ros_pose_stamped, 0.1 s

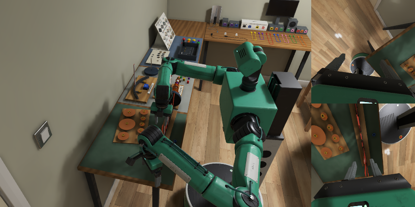R 486 75 216, 1 -1 -100, -99 16 -1, 41. L 499 456 284, 0 0 -100, 55 -84 0, 110. Base. Camera 424 1045 1116, 8 -78 -62, -99 -10 1
right_pose: {position: {x: 0.4862, y: 0.0755, z: 0.2157}, orientation: {x: 0.650, y: -0.760, z: 0.007, w: 0.001}}
right_gripper: {position: 0.0415}
left_pose: {position: {x: 0.4986, y: 0.4565, z: 0.2840}, orientation: {x: 0.958, y: 0.287, z: -0.001, w: 0.001}}
left_gripper: {position: 0.1100}
base: {forward: 0.0000, left: 0.0000, turn_left: 0.000}

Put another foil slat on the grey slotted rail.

right_pose: {position: {x: 0.4833, y: 0.0746, z: 0.2023}, orientation: {x: 0.650, y: -0.760, z: 0.007, w: 0.001}}
left_pose: {position: {x: 0.4986, y: 0.4564, z: 0.2841}, orientation: {x: 0.958, y: 0.287, z: -0.001, w: 0.000}}
